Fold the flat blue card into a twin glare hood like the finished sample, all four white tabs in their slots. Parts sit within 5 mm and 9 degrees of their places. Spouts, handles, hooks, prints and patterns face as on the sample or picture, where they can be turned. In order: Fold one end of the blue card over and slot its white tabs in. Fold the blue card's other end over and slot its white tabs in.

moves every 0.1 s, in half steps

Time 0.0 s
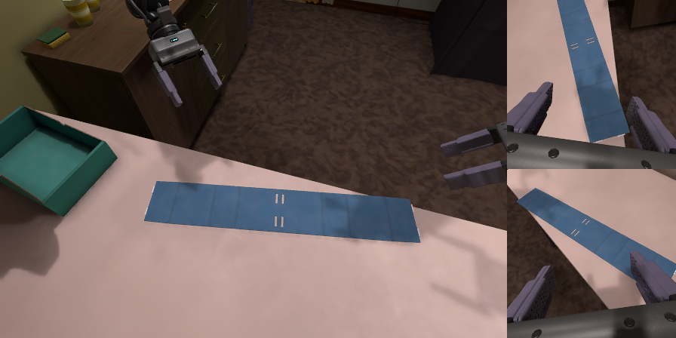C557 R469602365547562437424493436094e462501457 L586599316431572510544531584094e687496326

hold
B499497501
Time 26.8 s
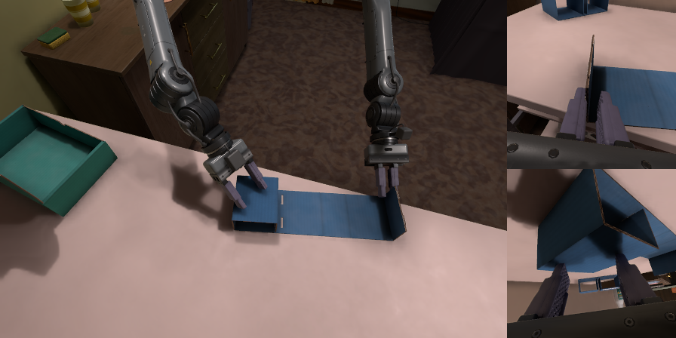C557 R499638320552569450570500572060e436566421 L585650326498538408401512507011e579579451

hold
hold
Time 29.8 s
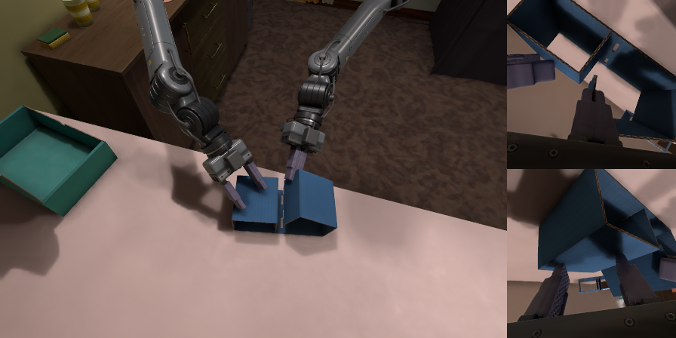C557 R499638319552569449570500572060e436566421 L521638330473546415591541493003e589579442

L485538506508504459500
L489536505503502464500
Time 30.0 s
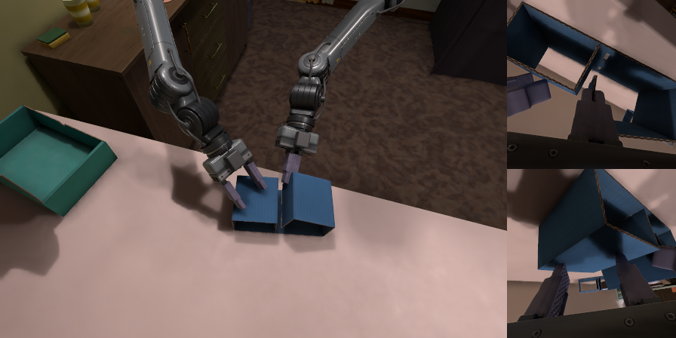C557 R499638319552569449570500572060e436566421 L519642330480550416596527493003e584579440

L492532503503500466500
L495524503501500468500
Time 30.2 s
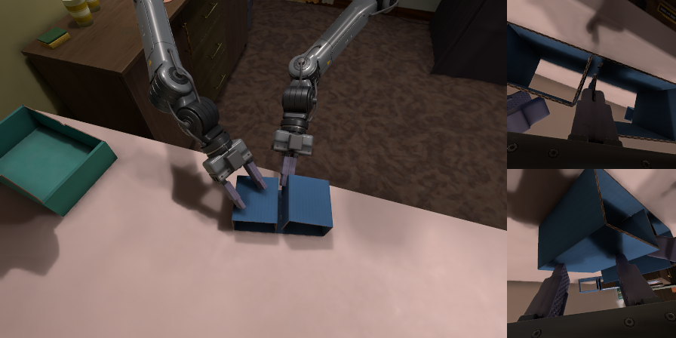C557 R499638319552569449570500572060e436566421 L519645331486552416599514493003e580578437

L497514504500500470500
L500506502501500482500
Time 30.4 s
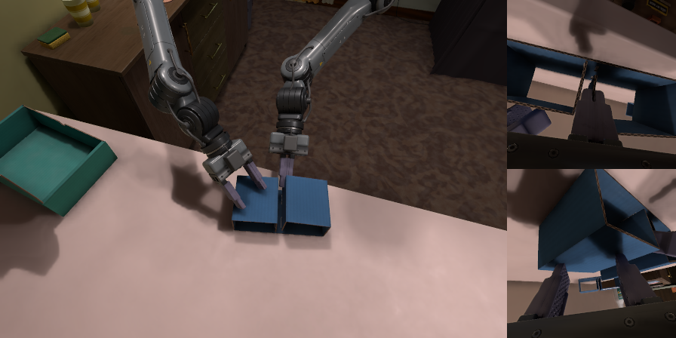C557 R499638319552569449570500572060e436566421 L518646331491553415600504493003e576577435

L502504502503500494500
hold
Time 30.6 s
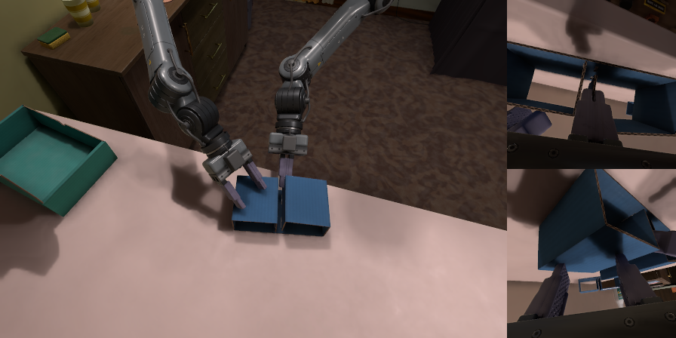C557 R499638319552569449570500572060e436566421 L518646331492553415600503493003e575577435

L502502502
hold
L500504502
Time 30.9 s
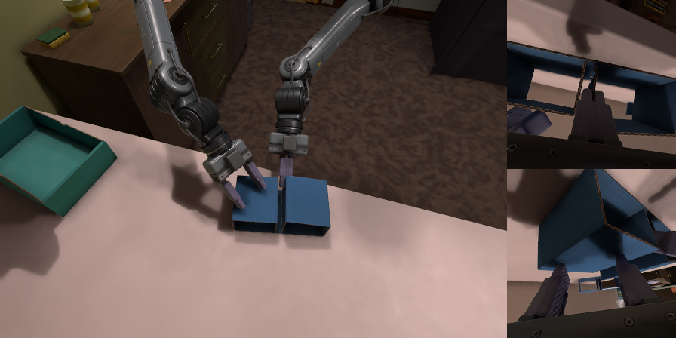C557 R499638319552569449570500572060e436566421 L518646331492553415600504493003e575577435

L500510502
L500514502
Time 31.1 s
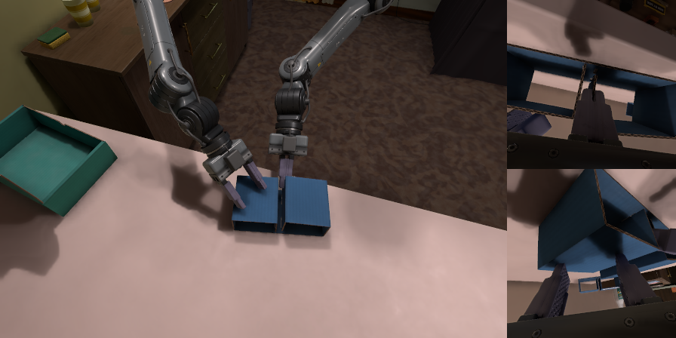C557 R499638319552569449570500572060e436566421 L518647331492553415600504493003e575577434

L502512502
L502508502
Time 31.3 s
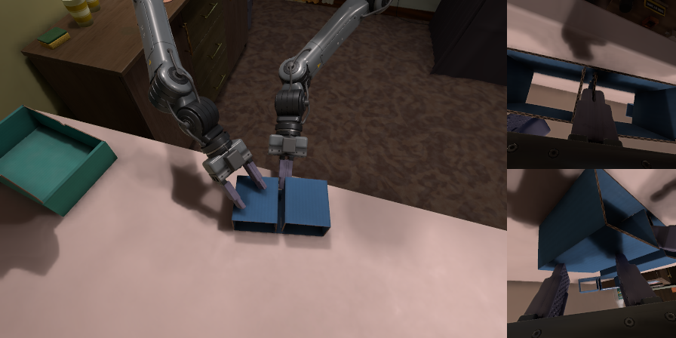C557 R499638319552569449570500572060e436566421 L518648331492553415600504493003e574577434

L502508502
L502508502
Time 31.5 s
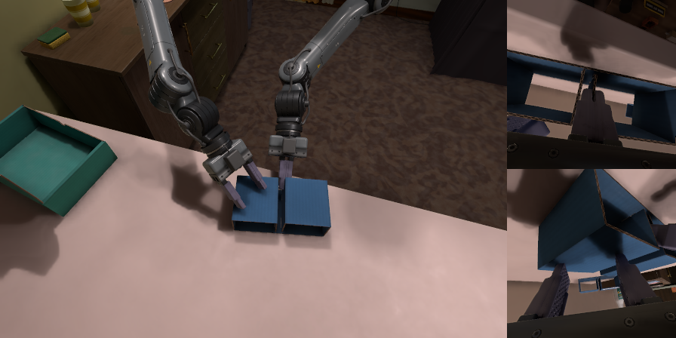C557 R499638319552569449570500572060e436566421 L518649331492553415600504493003e574577434

L500510502
L500512502
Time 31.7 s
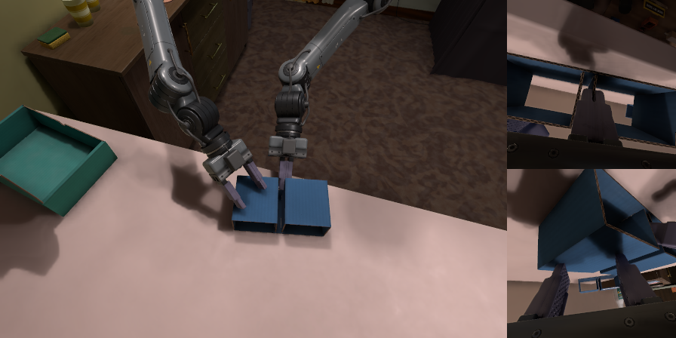C557 R499638319552569449570500572060e436566421 L518649331492553415600503493003e573577434

hold
L502508502502500500508
hold
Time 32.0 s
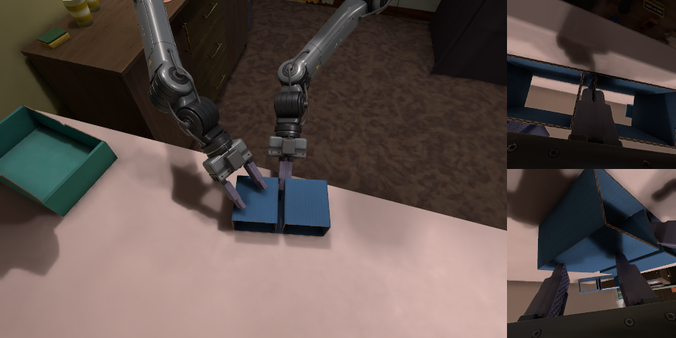C557 R499638319552569449570500572060e436566421 L518650331492553415600503493003e573577433

hold
hold
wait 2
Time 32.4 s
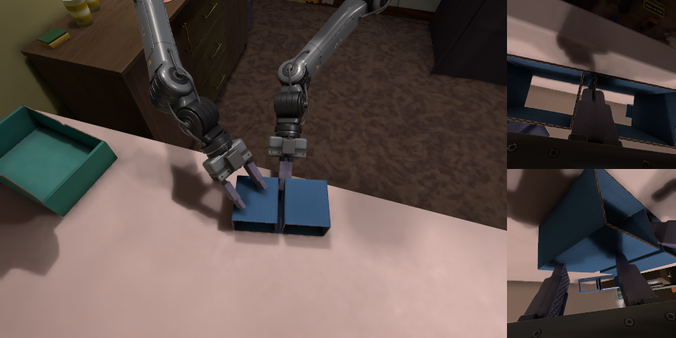C557 R499638319552569449570500572060e436566421 L518650331492553415600503493003e573577433

L503506505502500500510
hold
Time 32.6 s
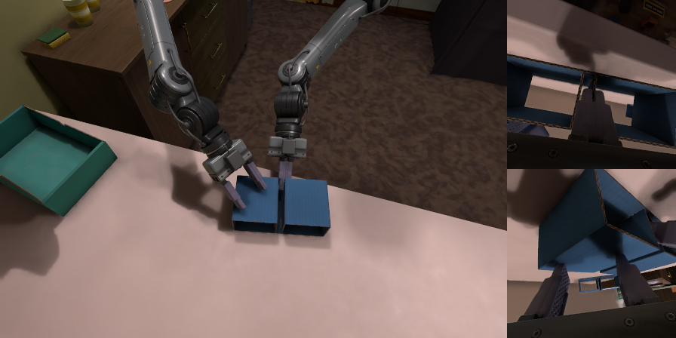C557 R499638319552569449570500572060e436566421 L518650331492553415600503493003e573577433

L505506507
L503504507
